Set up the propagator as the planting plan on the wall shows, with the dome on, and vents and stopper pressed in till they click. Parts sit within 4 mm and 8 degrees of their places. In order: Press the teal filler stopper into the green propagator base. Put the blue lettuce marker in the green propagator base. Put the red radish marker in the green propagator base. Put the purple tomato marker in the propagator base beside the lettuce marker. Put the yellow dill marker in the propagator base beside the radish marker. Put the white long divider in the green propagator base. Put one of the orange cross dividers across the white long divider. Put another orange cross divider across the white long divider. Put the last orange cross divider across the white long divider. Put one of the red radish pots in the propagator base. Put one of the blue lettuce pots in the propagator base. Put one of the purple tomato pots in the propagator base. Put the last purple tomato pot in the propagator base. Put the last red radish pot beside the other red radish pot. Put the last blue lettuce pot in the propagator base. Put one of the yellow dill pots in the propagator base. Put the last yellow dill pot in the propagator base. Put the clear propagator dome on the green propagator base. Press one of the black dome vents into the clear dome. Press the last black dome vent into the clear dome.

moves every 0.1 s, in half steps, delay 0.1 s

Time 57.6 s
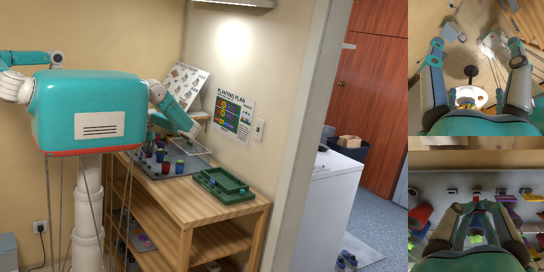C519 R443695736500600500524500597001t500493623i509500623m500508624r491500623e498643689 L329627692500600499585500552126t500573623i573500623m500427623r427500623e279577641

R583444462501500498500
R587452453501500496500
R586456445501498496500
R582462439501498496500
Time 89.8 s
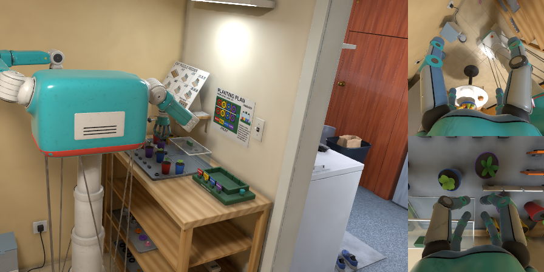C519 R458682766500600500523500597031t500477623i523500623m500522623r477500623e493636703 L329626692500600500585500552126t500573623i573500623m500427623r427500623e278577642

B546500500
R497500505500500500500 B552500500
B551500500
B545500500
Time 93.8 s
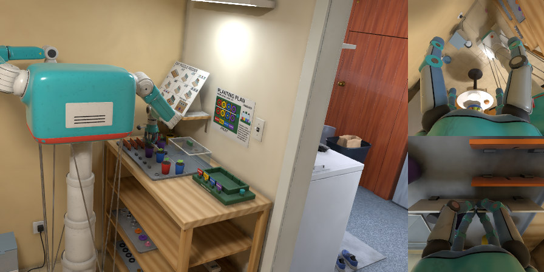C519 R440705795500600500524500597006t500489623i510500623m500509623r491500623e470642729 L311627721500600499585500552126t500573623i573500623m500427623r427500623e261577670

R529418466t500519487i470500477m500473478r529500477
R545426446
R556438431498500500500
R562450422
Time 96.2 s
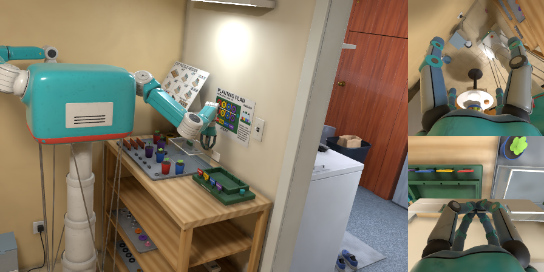C519 R525672705500600499521501598003t500492622i508500623m500508622r493500623e496623639 L311627721500600499585500552126t500573623i573500623m500427623r427500623e261577670

R582540446i471499477m500472477r529499478e493518506
R575552451e493526516
R566560458e496532526
R545562473e496530526
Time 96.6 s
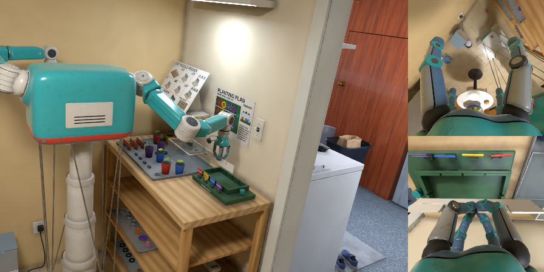C519 R543681694500600499521501598003t500491622i509500623m500508622r493500623e494627640 L311627721500600500585500552126t500573623i573500623m500427623r427500623e261577670

R525554486
R509530494498498499500 L500498500
hold
R500498500500500500500
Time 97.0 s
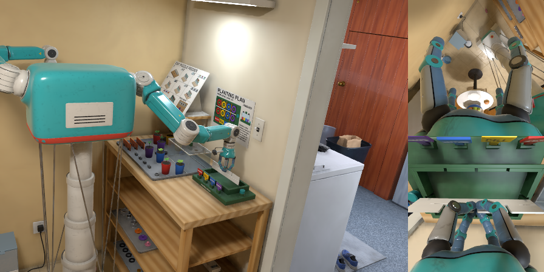C519 R550692690500600499521501598003t500491622i509500623m500508622r493500623e493632644 L311627721500600499585500552126t500573623i573500623m500427623r427500623e261577670

hold
hold
hold
hold
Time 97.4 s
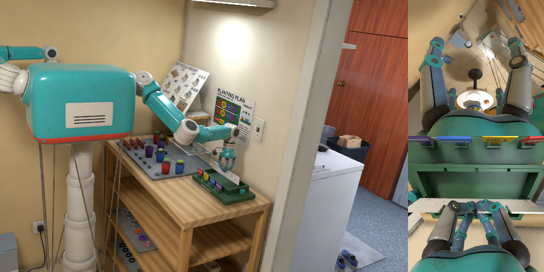C519 R550692690500600499521501598003t500491622i509500623m500508622r493500623e493632644 L311627721500600499585500552126t500573623i573500623m500427623r427500623e261577670

R498498500
hold
R498498500
hold
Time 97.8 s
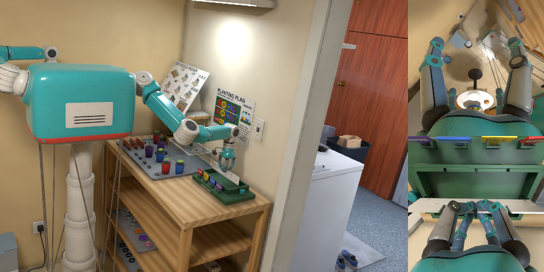C519 R550692690500600499521501598003t500491622i509500623m500508622r493500623e493632644 L311627721500600499585500552126t500573623i573500623m500427623r427500623e261577670

hold
hold
R502498500502500500500
R504500499508498498500
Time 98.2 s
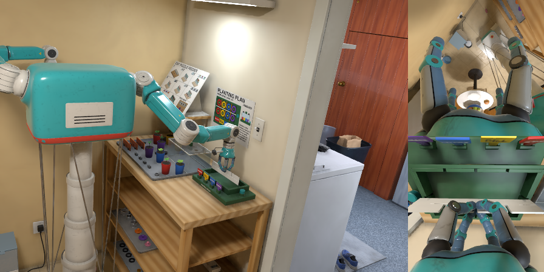C519 R549692690500600499521501598003t500491622i509500623m500508622r493500623e493632644 L311627721500600499585500552126t500573623i573500623m500427623r427500623e261577670

R501502498508496498500
R500506498504498499500
R502508500
R500510500t500518488i471499477m500472476r528499478
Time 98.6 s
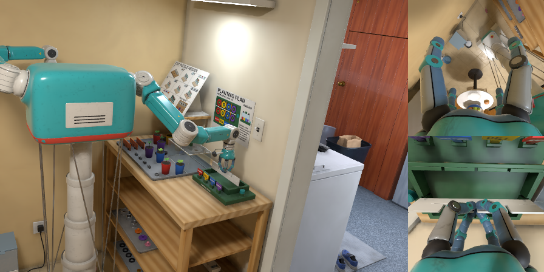C519 R550694690501600503519497598003t500491622i509500623m500508622r493500623e492632643 L311627721500600500585500552126t500573623i573500623m500427623r427500623e261577670

R500508500i471499477r528499478
R500506500i471499477r528499478
R500506500i471499477r528499478
R500508500i471499477r528499478
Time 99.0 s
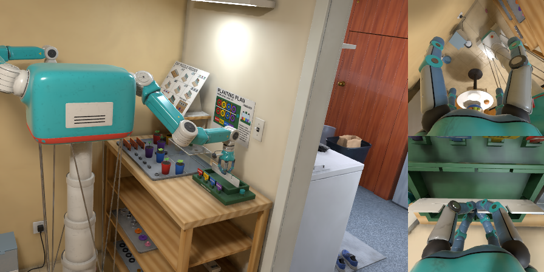C519 R550696690501600503519497598003t500491622i509500623m500508622r493500623e492633643 L311627721500600500585500552126t500573623i573500623m500427623r427500623e261577670

R500510500i471499477r528499478
R500510500i471499477r528499478
R500510500i471499477r528499478
R500510500i471499477r528499478
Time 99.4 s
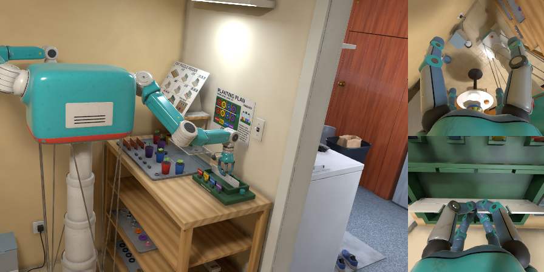C519 R550698690501600503519497598003t500491622i509500623m500508622r493500623e492634644 L311627721500600499585500552126t500573623i573500623m500427623r427500623e261577670

R500508500i471499477r528499478
R500508500i471499477r528499478
R500510500i471499477r528498478
R500510500i471498477r528498478
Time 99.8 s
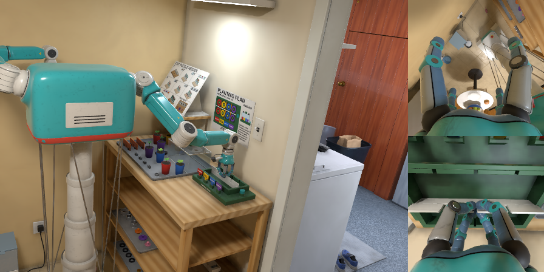C519 R550701690501600503519497598003t500491622i509500623m500508622r493500623e491635645 L311627721500600500585500552126t500573623i573500623m500427623r427500623e261577670

R500506500i471498477r528498478
R500498500i471498477r528498478
Ri471498477r528498478
Ri471498477r528498478
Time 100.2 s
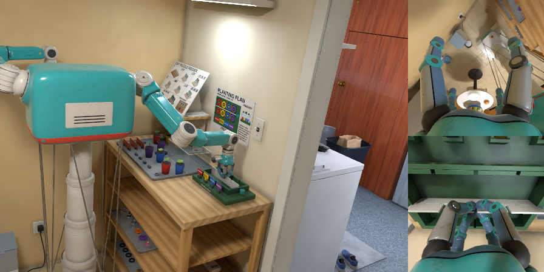C519 R550701690501600503519497598003t500491622i509500623m500508622r493500623e491635645 L311627721500600500585500552126t500573623i573500623m500427623r427500623e261577670

Ri471498477r528498478
Ri471498477r528498479
Ri471498477r528498479
Rt500513492i478499485m500478484r521499486
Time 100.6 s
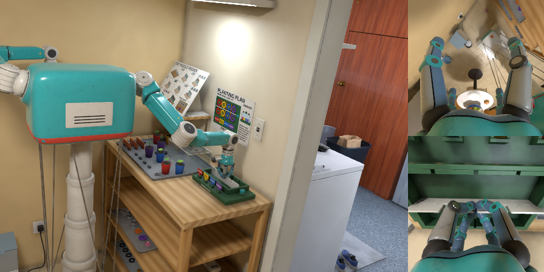C519 R550701690501600503519497598003t500491622i509500623m500508622r493500623e491635645 L311627721500600499585500552126t500573623i573500623m500427623r427500623e261577670

R500500500t500504498i493500497m500493496r507500497
Rt500499500i501500500m500501500r499500500
Rt500498500i502500500m500502500r498500500
Rt500497499i503500499m500503499r497500499
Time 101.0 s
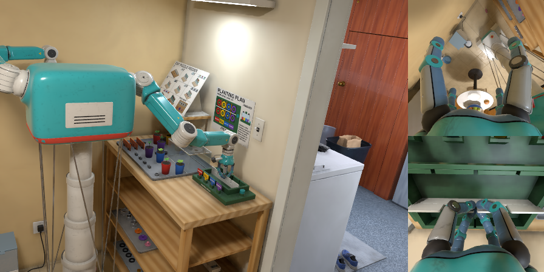C519 R550701690502600503519497598006t500490622i510500623m500509623r491500623e491635645 L311627721500600500585500552126t500573623i573500623m500427623r427500623e261577670

Rt500496500i505500500m500505500r495500500
R500498500t500487501i513500500m500513500r486500500
Rt500487501i513500500m500513501r486500500
R500490498t500493501i508500500m500509501r491500500
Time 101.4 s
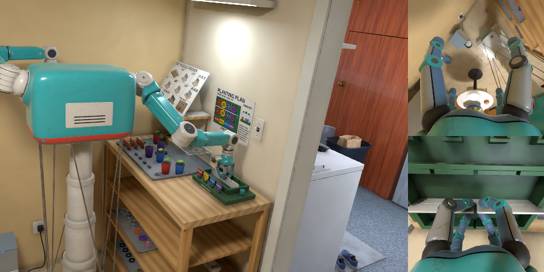C519 R550701690501600503519497598022t500481623i517500623m500517622r483500623e491635645 L311627721500600499585500552126t500573623i573500623m500427623r427500623e261577670

R500468498t500499500m500503500
R494450501
R469440516t500501500
R439442531m500500501
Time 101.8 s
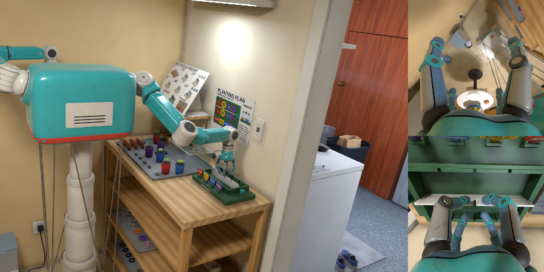C519 R549694691502600503519497598031t500477623i523500623m500522623r477500623e492633643 L311627721500600499585500552126t500573623i573500623m500427623r427500623e261577670

R422452543
R411462550
R408468553500502502500
R408472553
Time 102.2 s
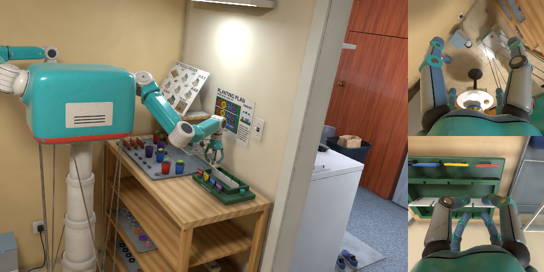C519 R531684700502600503519497598031t500478623i523500623m500522624r477500623e488633638 L311627721500600499585500552126t500573623i573500623m500427623r427500623e261577670

R408478555
R409482557e490532529
R408486561e496530536
R408488561e513512536
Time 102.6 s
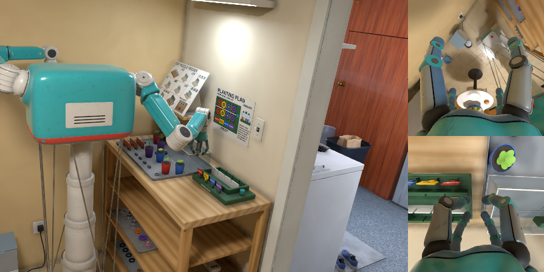C519 R513680710501600502520497598031t500478623i523500623m500522624r477500623e486639642 L311627721500600500585500552126t500573623i573500623m500427623r427500623e261577670

R410492562e528496541
R412496562500502502500e540484548
R410500562e547478561
R410502562e547476575
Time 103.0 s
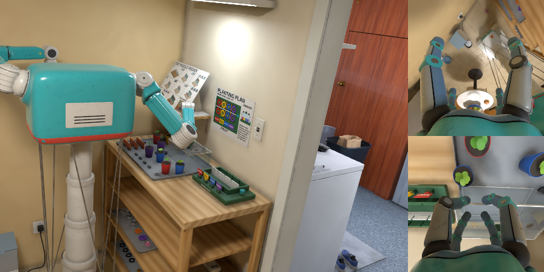C519 R490679726501600502520498598031t500478623i523500623m500522624r477500623e491639651 L311627721500600500585500552126t500573623i573500623m500427623r427500623e261577670

R410502564e543476588
R410504564e530486600
R410506562499500502500e515496607
R410506562e499508609
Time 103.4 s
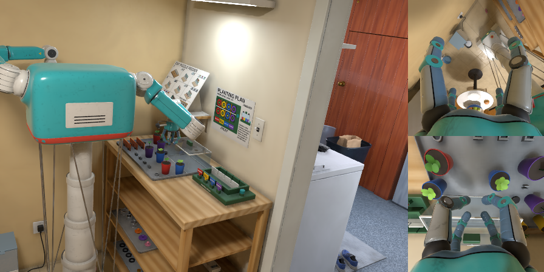C519 R470680740501600502521498598031t500478623i523500623m500522624r477500623e500634670 L311627721500600500585500552126t500573623i573500623m500427623r427500623e261577670

R410506562500502502500e489506609
R410506562500502502500e474514607
R410506562e464512607
R408508563e455512603
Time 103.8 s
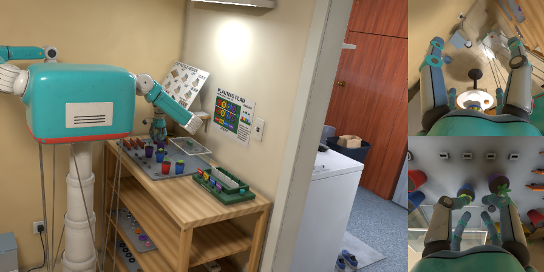C519 R451682753501600501522499598031t500478623i523500623m500522624r477500623e498636694 L311627721500600500585500552126t500573623i573500623m500427623r427500623e261577670

R410508562500500502500e442518594
R409506560
R409508560
R409510560
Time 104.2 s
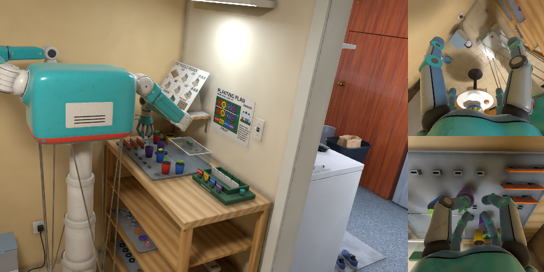C519 R431684767500600501522499598031t500478623i523500623m500522624r477500623e485640715 L311627721500600500585500552126t500573623i573500623m500427623r427500623e261577670

R409512559
R414516555
R434524542
R455526527
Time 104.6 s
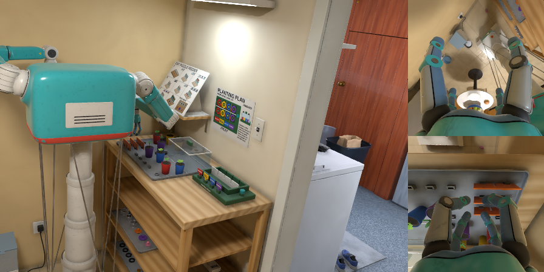C519 R414687779500600500522500597031t500478623i523500623m500522624r477500623e467644729 L311627721500600500585500552126t500573623i573500623m500427623r427500623e261577670

R478516511500500502500
hold
hold
R502496500500500500500
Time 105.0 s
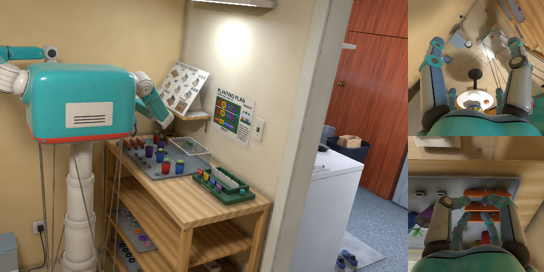C519 R408691783500600500522500597031t500478623i523500623m500522624r477500623e460645732 L311627721500600499585500552126t500573623i573500623m500427623r427500623e261577670

hold
hold
R501498498
hold
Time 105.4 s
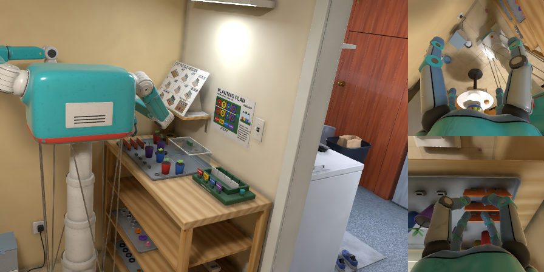C519 R408691783500600500522500597031t500478623i523500623m500522624r477500623e460645732 L311627721500600499585500552126t500573623i573500623m500427623r427500623e261577670

R501498496
hold
R501498498
hold
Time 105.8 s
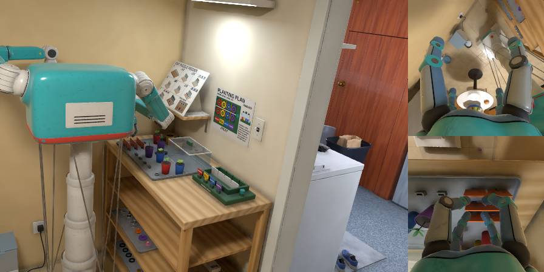C519 R408691782500600500522500597031t500478623i523500623m500522624r477500623e460645732 L311627721500600499585500552126t500573623i573500623m500427623r427500623e261577670

hold
R502516500t500505500i496500500m500494499r504500500
R504534499500502500500
R501546498t500505500i496500500r504500500
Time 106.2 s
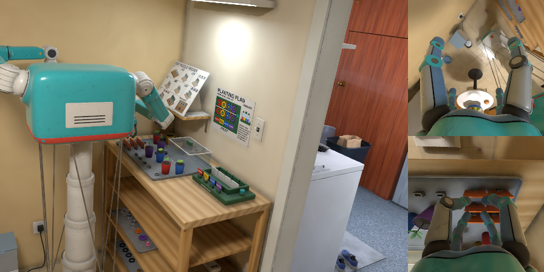C519 R408694783500600500523500597027t500480623i522500623m500520623r479500623e460645732 L311627721500600499585500552126t500573623i573500623m500427623r427500623e261577670

R500548500t500505500i496500500m500495500r505500500
R502542500t500505500i496500500
R501532498t500505500i496500500m500496500r505500500
R501518498t500505500i496500500m500495500r505500500
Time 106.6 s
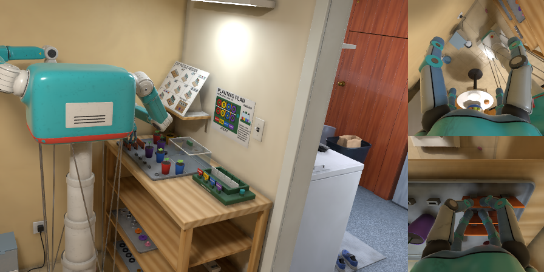C519 R408704783500600500523500597015t500486623i517500623m500515623r483500623e458648730 L311627721500600499585500552126t500573623i573500623m500427623r427500623e261577670

Rt500505500i496500500m500495500r505500500
Rt500505500i495500500m500495500r505500500
Rt500500499i495500500m500499500r505500500
Rt500499500i495500500r501500500
